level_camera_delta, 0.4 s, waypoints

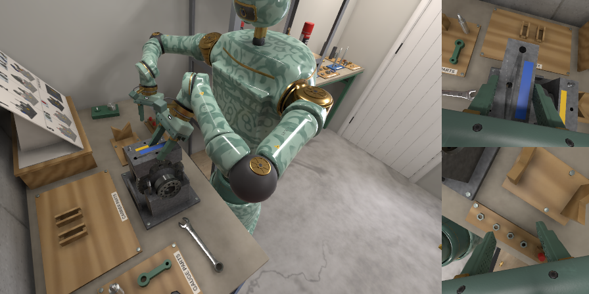R -247 559 736, -3 98 -17, -99 0 17, 60. L -137 433 432, -49 80 -35, -59 0 81, 50. Base. Camera 1501, 8 68 73, 99 -11 0

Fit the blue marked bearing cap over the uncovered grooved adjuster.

R501499500500500500501 L527512485500500500490 B500500500
